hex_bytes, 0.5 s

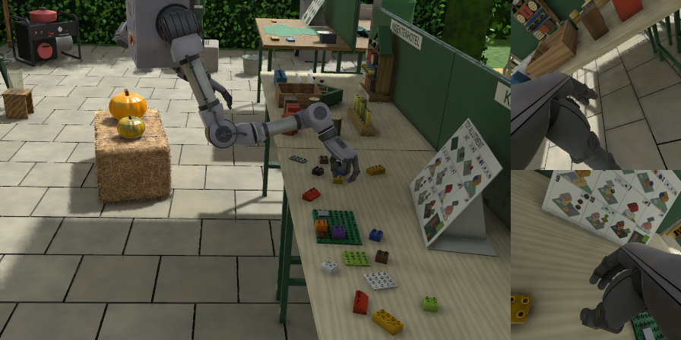R 321 753 1680, 1 100 0, 85 -1 -53, 39, tips 15 20 124, 23 73 125, 5 73 125, -11 40 66, -27 38 59. L -144 793 2508, 0 100 0, -95 0 -31, 96, tips 15 12 123, 26 -105 124, 5 -106 125, -16 -106 122, -40 -102 103. Base. Camera 819, 2 40 91, 100 -4 0

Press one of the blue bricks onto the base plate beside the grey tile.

D4E5A5808805807AB99A9800800800800800800800800800800800800800800800800800800800800800000800800800800800800800800800800800800800800800800800800
